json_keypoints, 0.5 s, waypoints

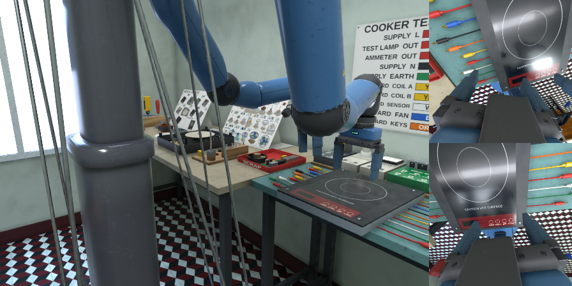R 515 -82 133, -2 2 -100, 7 -100 -2, 94. L 562 110 138, -7 -14 -99, -43 -89 16, 94. Base. Camera -249 -516 412, 54 80 -24, 83 -56 -2
{"right": {"points": [517.3, -84.2, 252.8, 510.9, -25.4, 133.9, 519.0, -138.7, 131.7]}, "left": {"points": [570.1, 127.4, 257.0, 537.9, 59.4, 147.5, 586.6, 160.9, 129.4]}, "base": [0.0, 0.0, 0.000]}

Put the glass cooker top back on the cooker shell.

{"right": {"points": [593.1, -160.7, 206.1, 592.9, -83.6, 98.0, 593.2, -195.4, 77.9]}, "left": {"points": [596.0, 107.0, 201.6, 592.1, 30.1, 93.4, 597.2, 142.2, 73.5]}, "base": [-0.1, -0.3, 0.000]}
